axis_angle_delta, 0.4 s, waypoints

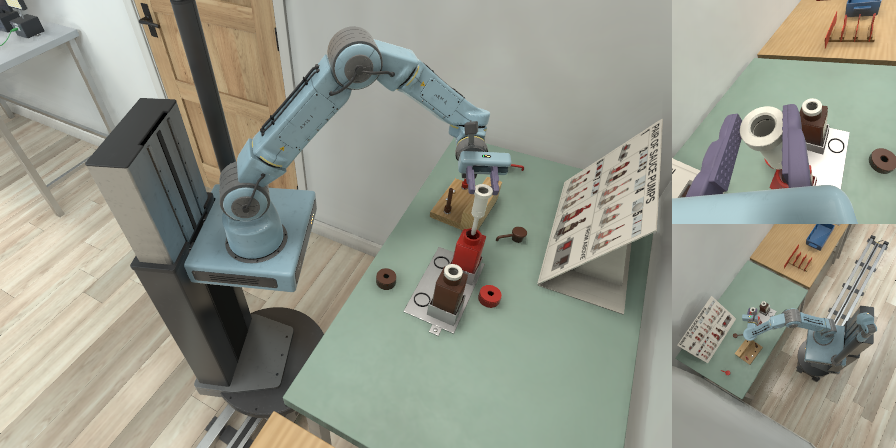R 587 -25 281, 4 -98 -17, -100 -5 3, 36. Base. Camera 434 -776 925, -14 68 -72, 99 15 -4

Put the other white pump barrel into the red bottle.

position: 0.1 0.0 -6.6; rotation: -0.05 1.00 0.06 0.7; gripper: 2.6
base: 0.0 0.0 0.0
